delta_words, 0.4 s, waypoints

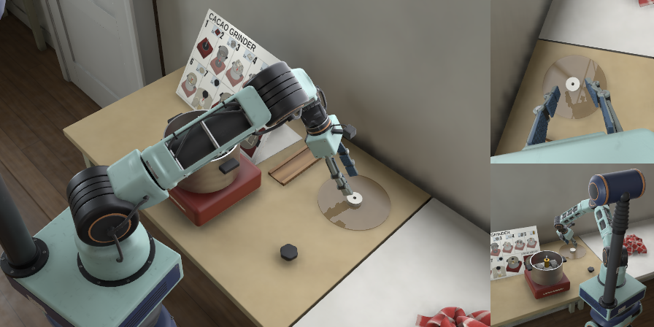R 279 1075 957, 49 85 -18, -33 -2 -95, 62. Base. Camera 1160, 0 73 69, 100 0 0

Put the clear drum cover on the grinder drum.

R right 19 down 10 near 1 tipaway 0 B500500500
